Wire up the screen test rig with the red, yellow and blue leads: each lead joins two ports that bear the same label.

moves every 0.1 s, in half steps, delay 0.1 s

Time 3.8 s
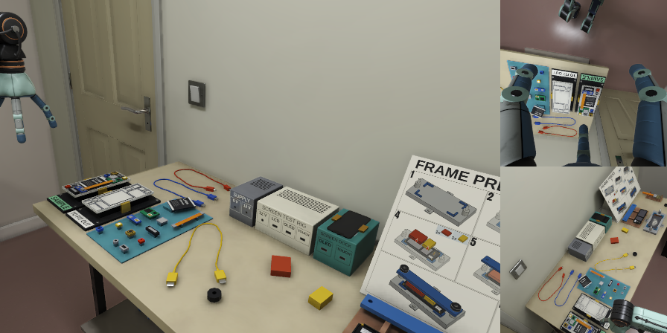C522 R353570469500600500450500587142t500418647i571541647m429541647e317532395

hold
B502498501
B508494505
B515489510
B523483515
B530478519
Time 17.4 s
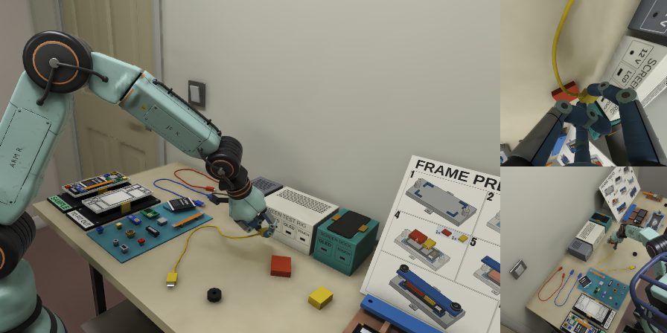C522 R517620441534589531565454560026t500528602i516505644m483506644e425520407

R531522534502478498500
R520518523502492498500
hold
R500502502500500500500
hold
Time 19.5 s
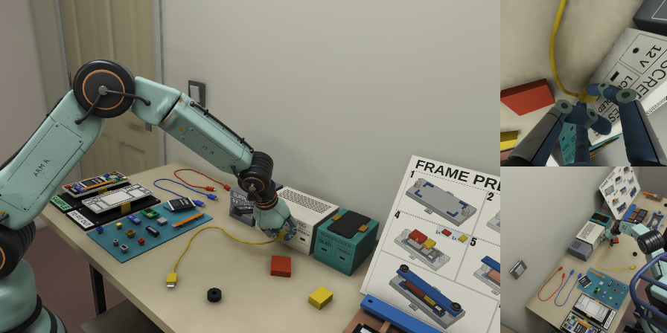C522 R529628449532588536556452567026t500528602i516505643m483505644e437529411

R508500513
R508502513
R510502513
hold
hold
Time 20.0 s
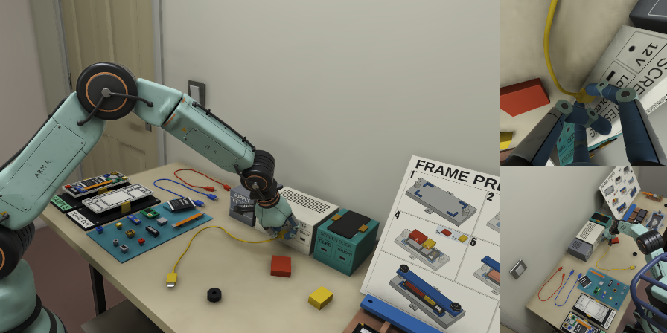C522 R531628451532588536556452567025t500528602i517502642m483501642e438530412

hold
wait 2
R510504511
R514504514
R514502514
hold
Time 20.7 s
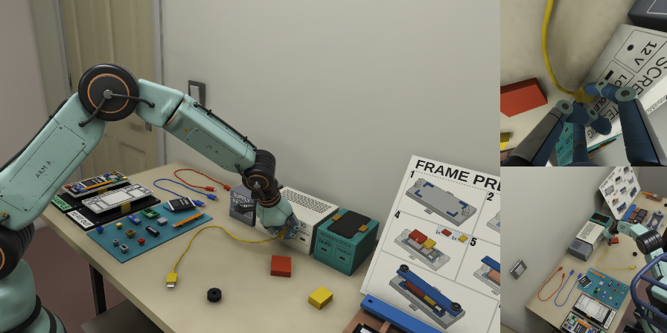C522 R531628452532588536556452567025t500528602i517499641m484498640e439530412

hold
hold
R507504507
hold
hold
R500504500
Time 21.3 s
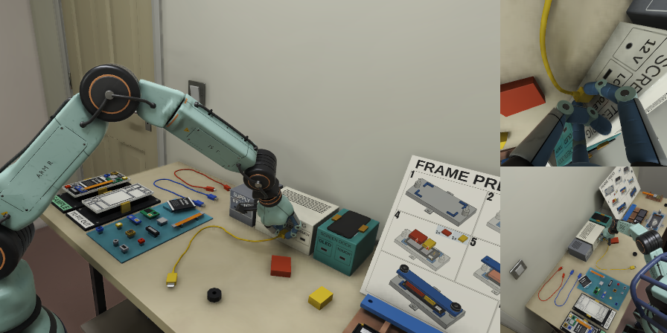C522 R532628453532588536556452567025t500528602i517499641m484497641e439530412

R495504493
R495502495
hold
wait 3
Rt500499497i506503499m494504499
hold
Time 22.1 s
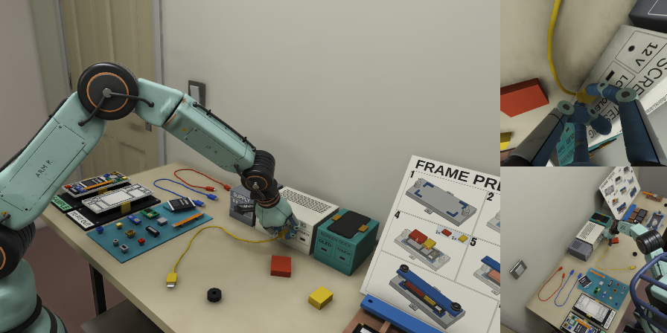C522 R531628451532587536556452567026t500528602i517504643m483502643e438530412

Rt500500499i506504499m494504499
Ri507505499m493505499
R500500498i503505503m497505503
Rt500500501i499503503m502504503
Rt500500502i495501502m505502502
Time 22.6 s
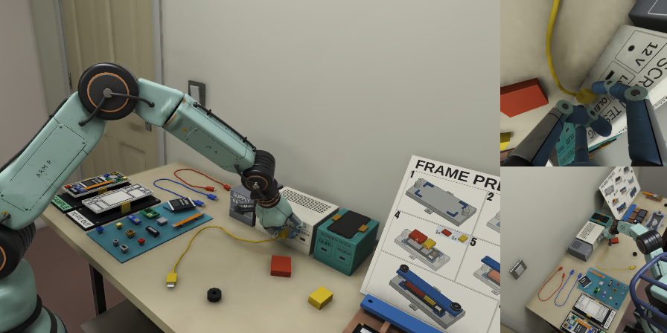C522 R531628451532587536556452567039t500528600i525510643m475510643e438530412

Ri497501503m504501503
Rm501501502
Ri500501502m500501502
hold
hold
R493502491
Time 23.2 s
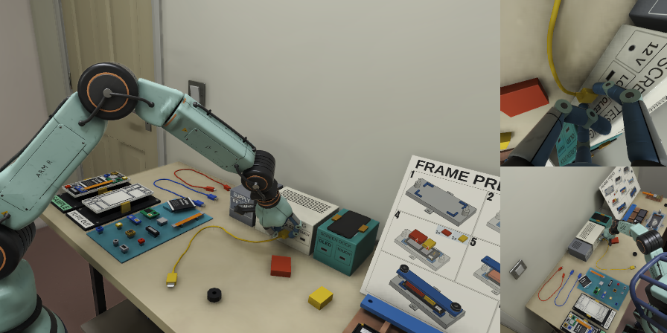C522 R531628451532587536556452567036t500528602i522512647m478512646e438530411

R485502480
R480500477500498502500
R481502479
R490502487
hold
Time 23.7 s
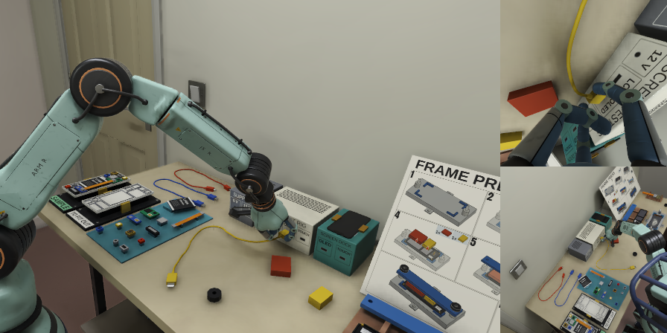C522 R527629447531588536556452567036t500528602i522512647m478512647e435527409

R500500500
hold
R500500500502500500500i493496500m507496500
R500500500i494497501m506497501
Ri494497501m506497501
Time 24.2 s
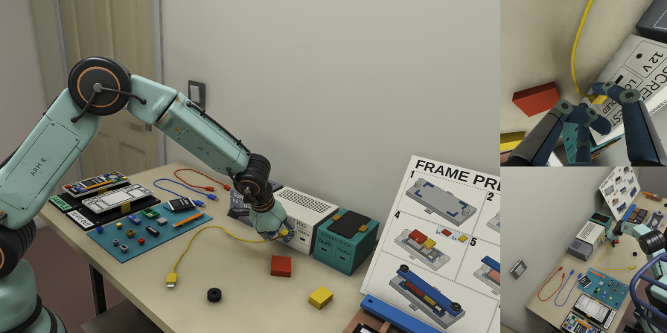C522 R527629446531587537556451567032t500528602i519510647m481510647e435527409

Ri494497501m507497501
Ri493496500m507496500
Ri492496499m508496499
hold
hold
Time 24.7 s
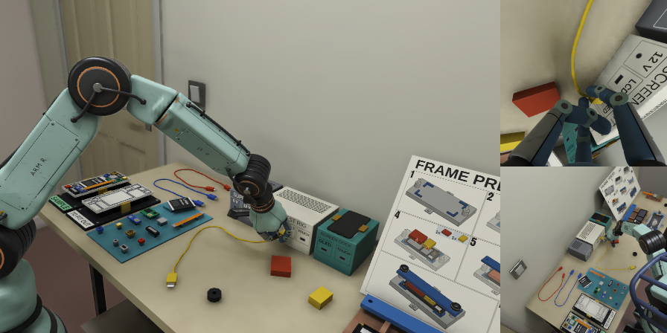C522 R527629447531587537556451567018t500528602i510506648m491505648e435527409

Ri496497498m503498499
Ri493496496m505497498
Rt500500497i491495494m507496496
Rt500499497i489494493m508496495
Ri488494493m509496495
Ri487494492
R503500504i486495493m510497495
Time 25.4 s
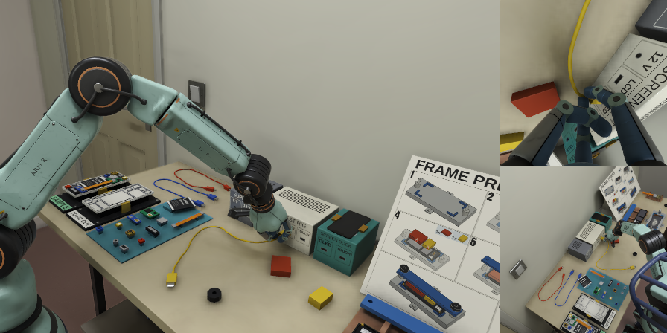C522 R527629447532587537556451567014t500527599i508504647m492504647e435527409

R507500507i486496493
R510498511t500501501m511499494
R510498513
R513500516
R515500516500500500500t500500501i500510502m503511502
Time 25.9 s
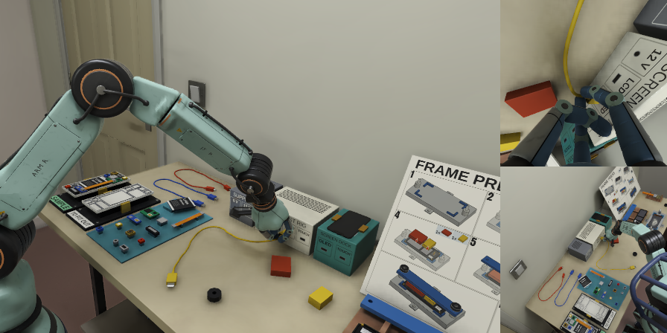C522 R528628448531587537556452567014t500528600i507497645m491497645e437529410

R512500514t500499499i502515504m502512504
Rt500499498i505516506m502512504
Ri504516505m502512503
hold
Rm501513503
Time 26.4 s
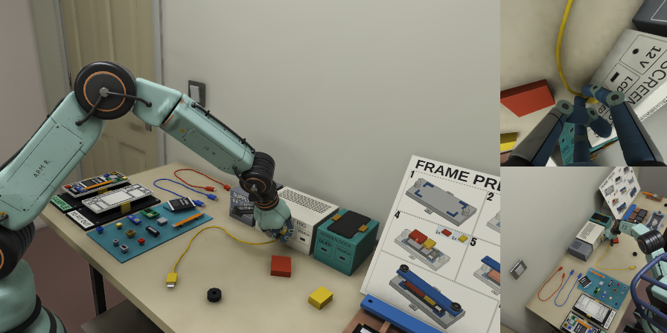C522 R529628449531588537556452567015t500527599i510500647m490499647e437529411

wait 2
R508500515
R511500517
R513502518
R515502520
R513502520m504511500
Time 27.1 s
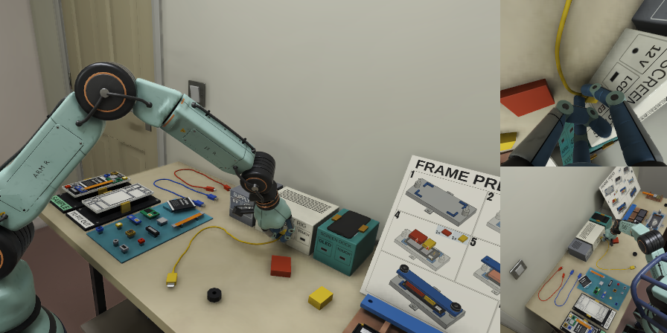C522 R530628449531588537557452567016t500527599i510497646m491496646e438530411

Ri502514504m502512500
Rm501513500
Rt500500501m500514502
Ri503516505m499514503
Rt500501502m498514505
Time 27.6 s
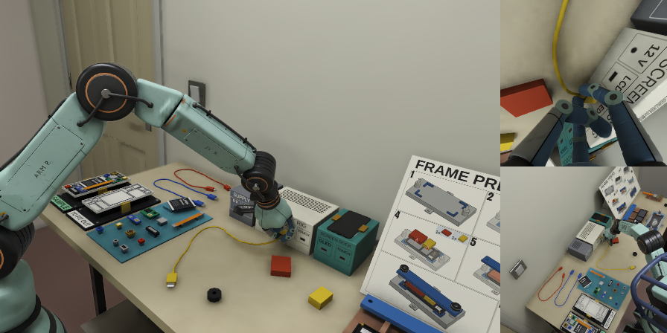C522 R530628450531588537557452567017t500527599i509495645m489495644e438530411

hold
hold
R513502516
R515502520
R515502522
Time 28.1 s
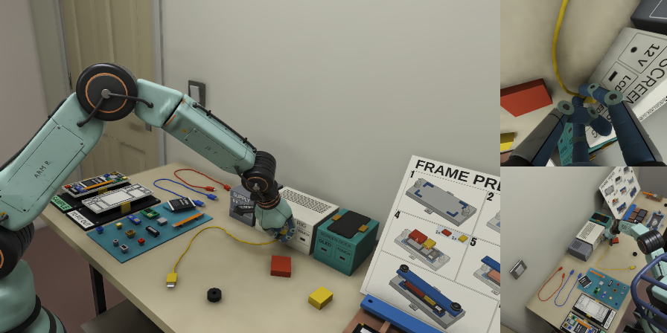C522 R530628450531588537557452567019t500528601i509494645m489494644e438530411

R516502524
R515504522
R515504520
hold
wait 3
R515504522
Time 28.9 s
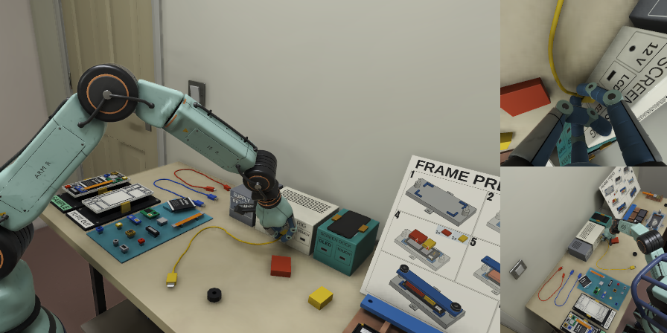C522 R530628451530588536557453567020t500528601i509491644m489492643e439530411

R518504524
R520504525
R520504527
Rt500499499m501512505
R518506524m500513505
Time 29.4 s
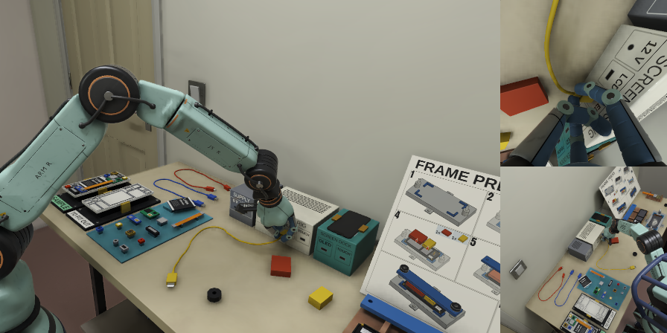C522 R531628452530588536557453567024t500528601i509488642m489488642e439531412

Rm499513506
Rt500500501m496515507
Ri502515506m494516508
Rt500501502m492517508
hold
hold
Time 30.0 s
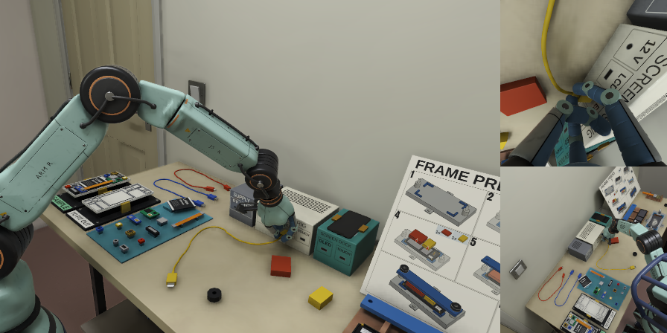C522 R531628452530588536557453567027t500528602i509485641m488485642e439531412

R517506522
R520506523
R520506525
R520508525
R520508523
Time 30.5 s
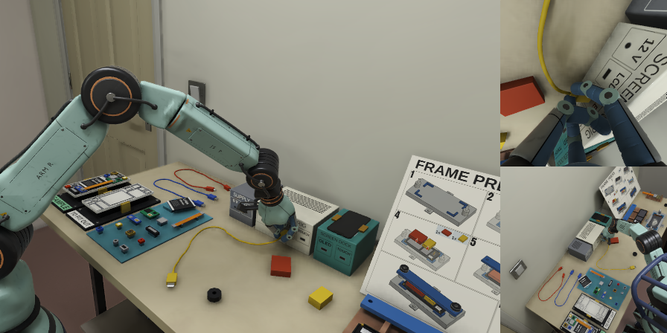C522 R532628453530588536557453567031t500529602i508482640m487482640e440532412

Rt500500499m498513507
Rt500499500i502516507m496514508
Ri502513506m493516508
Rm491517509
Rt500500497
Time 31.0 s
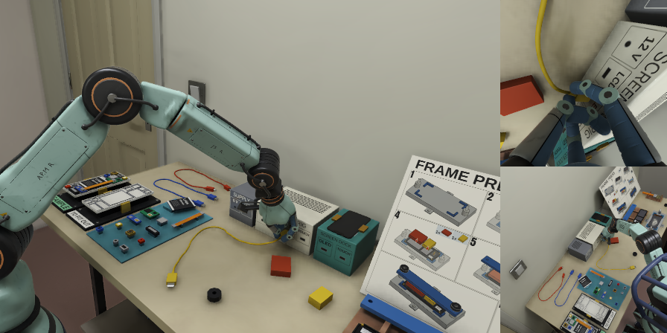C522 R532628453530588536557453567031t500528602i509481639m488481639e440532413

hold
hold
R518506526
R520506527
R523508531
R523506533
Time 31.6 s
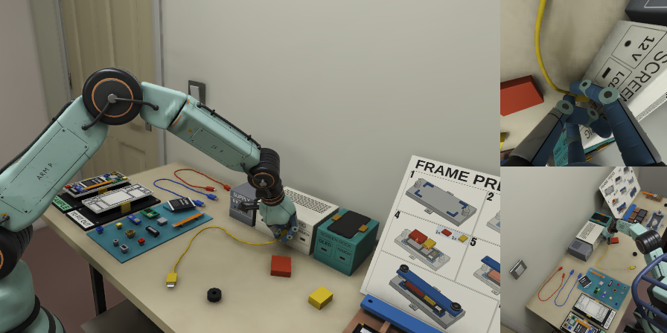C522 R533628453530588536557453567032t500528599i510480639m489481639e441532413

Rt500500503m496514508
Rm493516509
Rm491516510
Rt500500498m491516509
Ri501508504
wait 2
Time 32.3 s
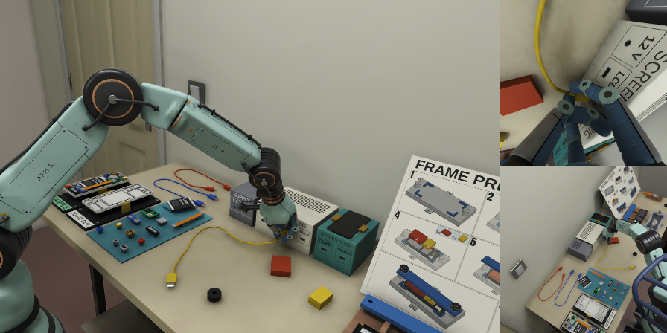C522 R533628453530589535557454567032t500528599i510480639m489480639e441532413

hold
R516506524
R508508513
R501508506
R493506497t500500503m495514508
R488506490t500500502m494515508
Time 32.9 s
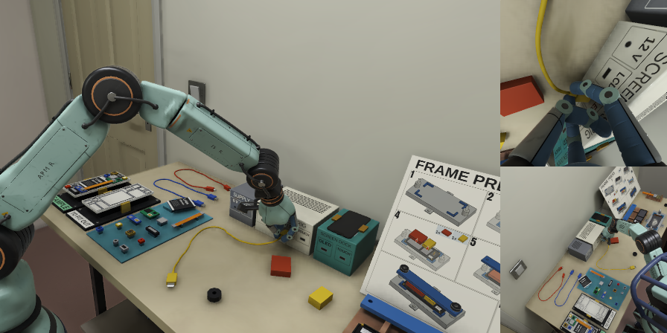C522 R532628453531588536557452567029t500528600i508483640m486483641e439530412

R485506484t500500499m494515508
R485502482m495515507
R485500482m499514505
R490500487m508509500
Rm511504497
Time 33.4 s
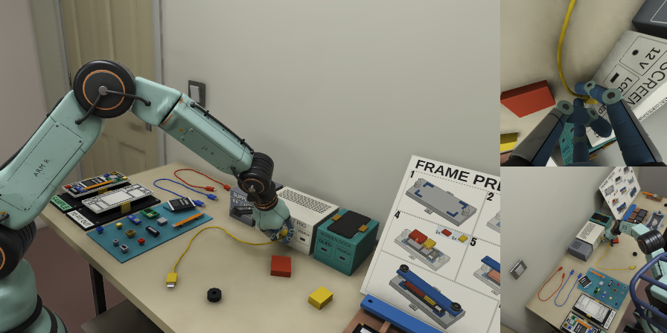C522 R528629448531587537556452567025t500528599i510488643m483504651e436528410

R500500500t500500501m511499496
Rm515497493
Rt500500502m517497493
R498500500t500500502m517498493
hold
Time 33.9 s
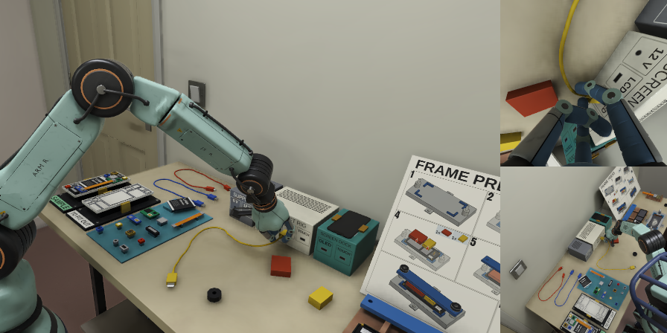C522 R528629447531587537556452567023t500528601i511488643m488506649e436528410

Rt500500498
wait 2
Ri501513501m496507499
hold
Rt500500501i501513501m495507499
Ri503512501m494506499
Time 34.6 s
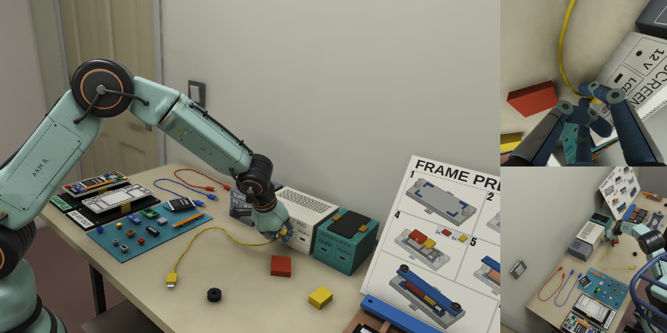C522 R528629447531588537556452567022t500528599i512498644m485509648e436528410

Rt500500502i505510502m492506501
Rt500500502i507508502m488507503
Rt500500501i509507502m491503503
Rt500500498m498499500
Rm503497498
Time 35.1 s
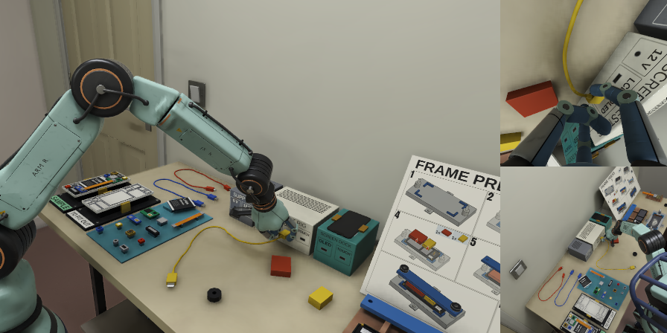C522 R528629448531587537556452567039t500528602i520512646m473516650e436528410

hold
Rm502499498
hold
R502500502t500500501
R503500506
R506500511498502500500t500500502
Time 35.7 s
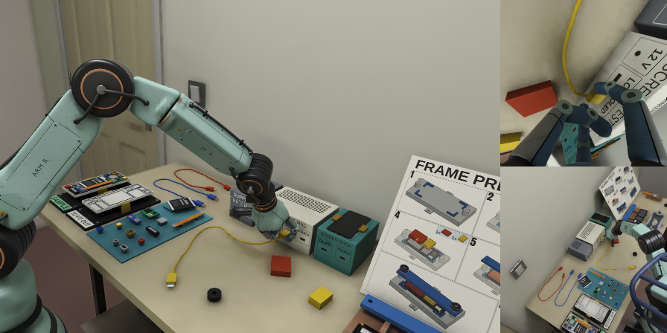C522 R528629448531588537556452567038t500528600i523514647m477513647e436528410

R506502513498502502500t500500502
R506502511
R503502508
hold
hold
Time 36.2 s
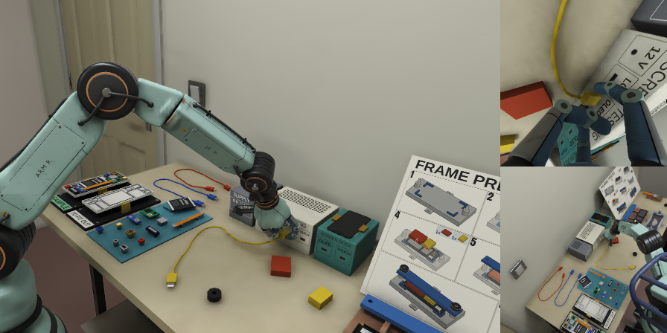C522 R529629451531588536557453567038t500528602i523514647m477513647e438529411

hold
Ri494496501m506496501
Ri487492494m513492494
Ri487492494m513492494
Ri487492493m514493493
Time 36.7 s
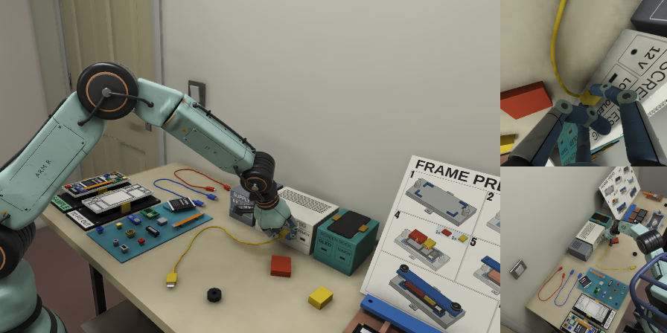C522 R530629451531588536557453567029t500528602i516508645m481510646e438529411

Ri487493492m514494493
Ri486495493
Ri487495493m515495493
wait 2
Ri503503498m502500497
Ri506504499m494504499
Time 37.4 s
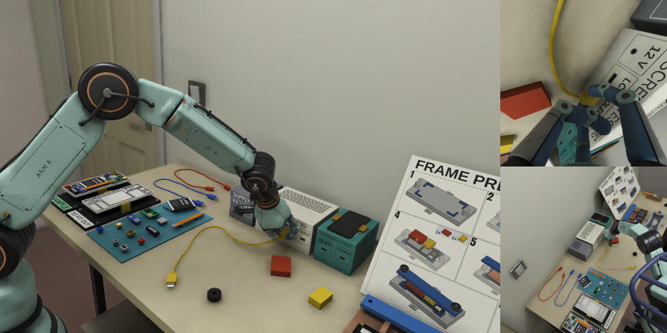C522 R530629451531588536557453567029t500528602i516508644m481509646e438530411

Rm494504498
Ri507504499m493504499
Ri507504501m496503501
Ri504503503m499501502
Ri501501503m501500502
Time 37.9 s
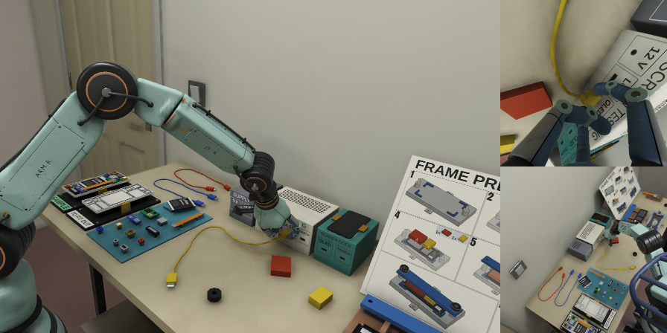C522 R529629450531588536557453567042t500528602i526514645m473514646e438529411

Ri499500502m502500501
Ri499500501
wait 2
R495486495
R488470488500504500500
R470460478500518500500
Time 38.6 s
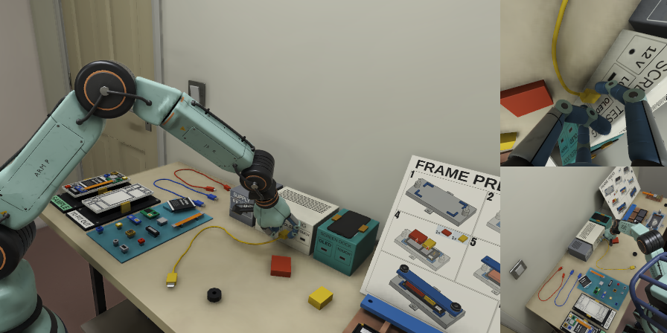C522 R528626449531588536558453566041t500528602i525514646m475514646e435527410

R453458471500534500500
R443468472500548500500
R439482475500556500500
R440492477498560502500
R442498479498560502500
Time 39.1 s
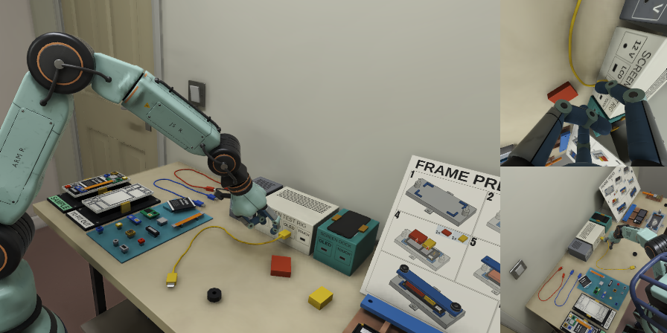C522 R513619441543588518581453534041t500528602i525514646m475514646e416517408

R444500480500560502500
R444500480500560500500
R440500477500566500500
R438500475500570500500
R433498474500576500500
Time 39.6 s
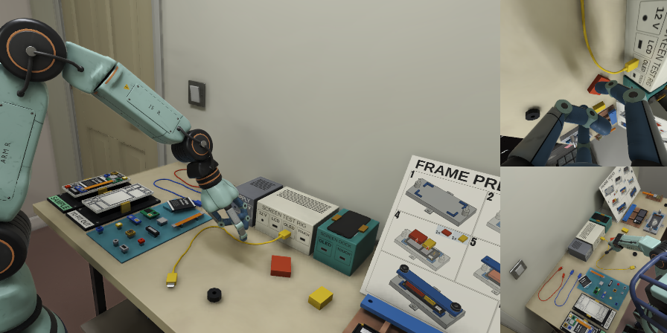C522 R497619434546588491587453483041t500528602i525514646m475514646e406513407

R427498471500584502500
R422502467500590502500
R422502467500590502500
R422504467500590502500
R424506469498588502500
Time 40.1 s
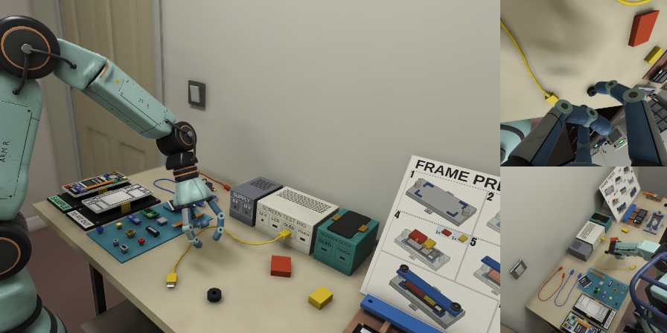C522 R476619424526588461547453425041t500528602i525514646m475514646e403513408

R433520472498578502500
R446538478500560502500
R468542487500536502500
R487536496500516502500
R498524498
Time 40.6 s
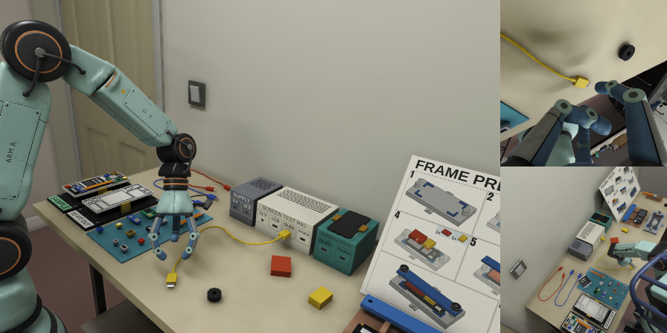C522 R463627419505588453509453412041t500528602i525514646m475514646e407514411

R500510500
hold
hold
hold
hold
R500508500
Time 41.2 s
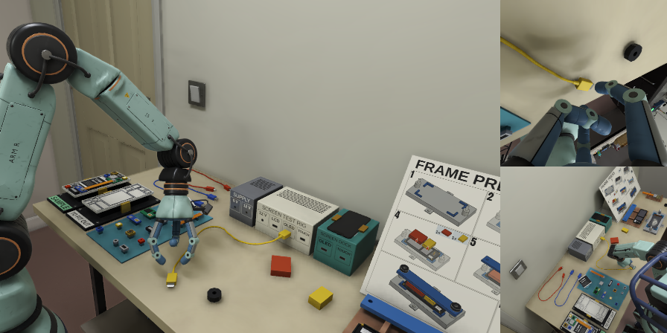C522 R463628419505588454509453412041t500528602i525514646m475514646e408515411

R500520498
R499532496500498500500
R498536498
R498532498
R500522500
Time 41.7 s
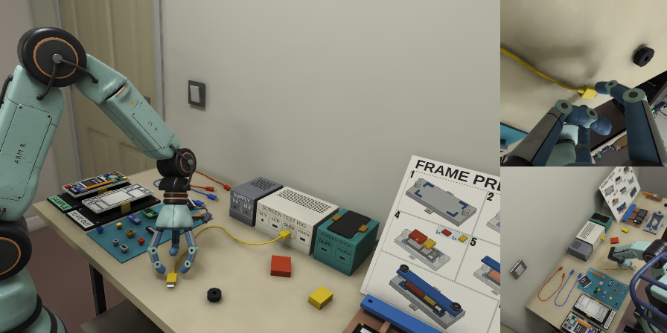C522 R463636419505588453509453412041t500528602i525514646m475514646e412517414

R500512500
hold
hold
hold
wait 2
R500502500
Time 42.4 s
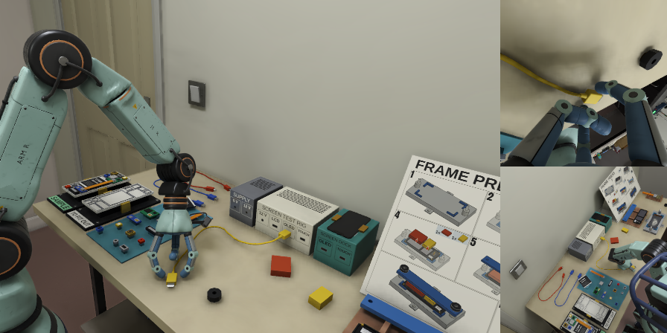C522 R463638419505588454509453412041t500528602i525514646m475514646e413517415

hold
hold
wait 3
Ri494497501m506496501
Ri487492494m513492494
Ri487492494m513492494
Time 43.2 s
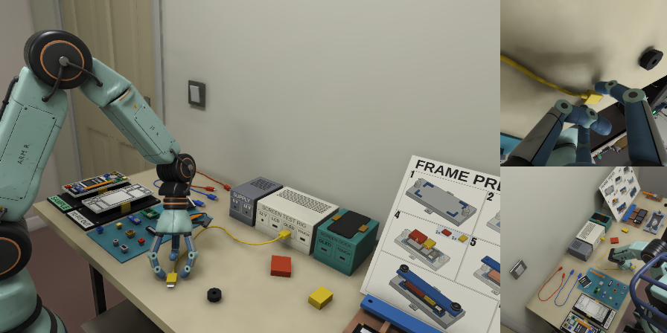C522 R463638419505588454509453412037t500528602i522513647m478513647e413517415

Ri487492493m513493493
Ri486495493m514495493
Ri485497493m515497493
Ri486499493
hold
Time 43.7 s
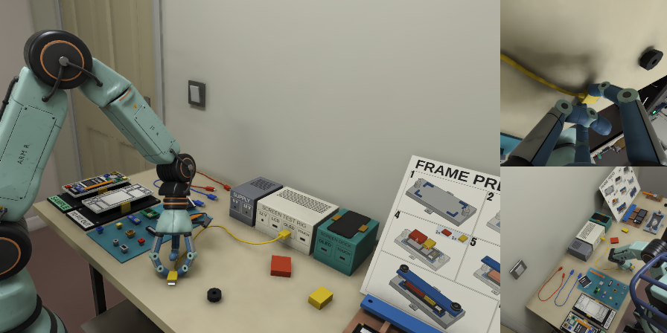C522 R463638419505588454509453412027t500528602i517506643m483506643e413517415

hold
hold
hold
R502486500
R502468500
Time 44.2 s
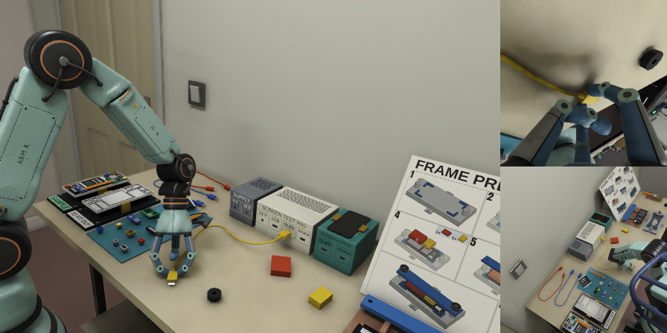C522 R463638419505588454509453412026t500528602i517506642m483506643e412517414

R504446499500496500500
R512432500500488500500
R539432502500464500500
R567444504500438500500
R585464503498424500500
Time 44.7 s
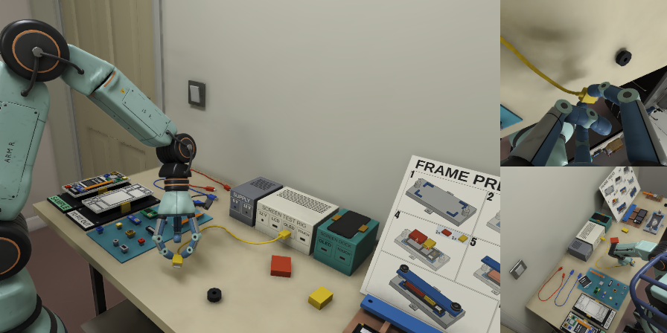C522 R469622419514589456527454415026t500528602i516506642m483506643e404513408

R589486502498418498500
R594496504500414498500
R592500504500416498500
R587502503500420498500
R585502501502422500500
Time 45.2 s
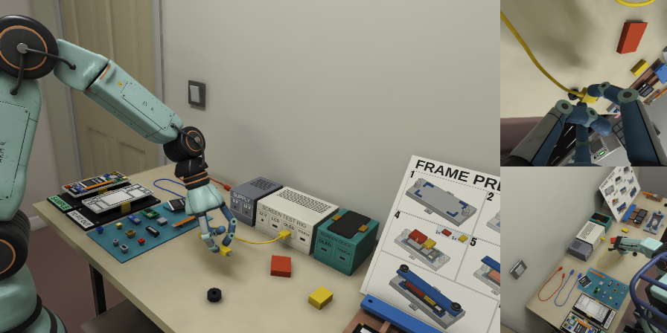C522 R495619421541588478578453458026t500528602i516506642m483506643e406513406

R577500500502430500500
R569500500502440498500
R564502498500444498500
R564500498500444498500
R565500500500442498500
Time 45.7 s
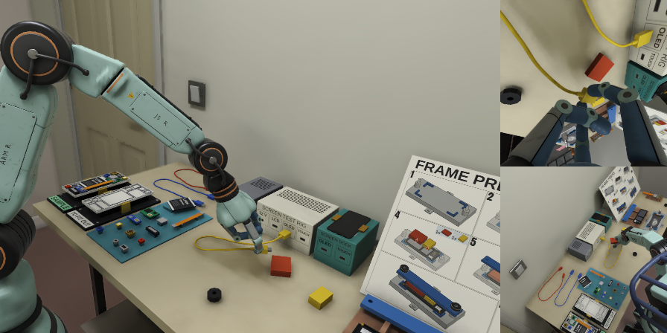C522 R514619422546589505588454510026t500528602i516506642m483506643e416516405

R565502502500442498500
R576504505500436498500
R589508511500426500500
R588516519500434500500
R573524525502454498500
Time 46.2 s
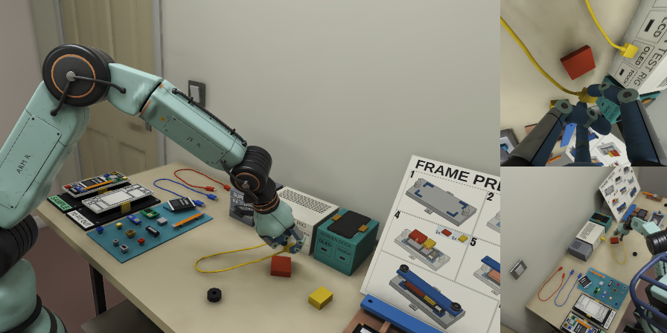C522 R535620424534589531567454558026t500528602i516506642m483506643e439528402

R549524527502474498500
R528520524
R513514516
hold
hold
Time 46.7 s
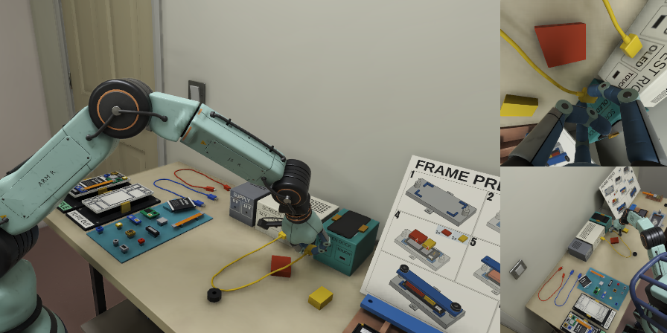C522 R545625430530588537556453568026t500528602i516506642m483506643e447535403

hold
hold
hold
hold
R504500499498500502500
R508500499497502505500
